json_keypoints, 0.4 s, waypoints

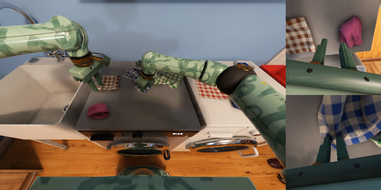R 555 -4 865, 11 14 -98, 75 -66 -1, 14. L 473 208 980, -1 -2 -100, -94 33 1, 28. Base. Head 0 52. Camera 170 0 1297, 62 0 -78, 0 -100 0
{"right": {"points": [541.3, -21.3, 983.2, 542.2, 7.0, 865.4, 567.3, -15.3, 865.0]}, "left": {"points": [474.3, 209.5, 1099.8, 450.1, 215.6, 980.0, 495.3, 199.7, 979.6]}, "base": [0.0, 0.0, 0.000], "head": [0.001, 0.902]}

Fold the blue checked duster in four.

{"right": {"points": [540.7, -21.4, 980.6, 543.5, 5.3, 862.8, 565.0, -13.8, 862.5]}, "left": {"points": [474.8, 209.6, 1099.7, 450.6, 215.6, 979.9, 495.8, 199.7, 979.5]}, "base": [0.0, -0.1, 0.000], "head": [0.004, 0.902]}
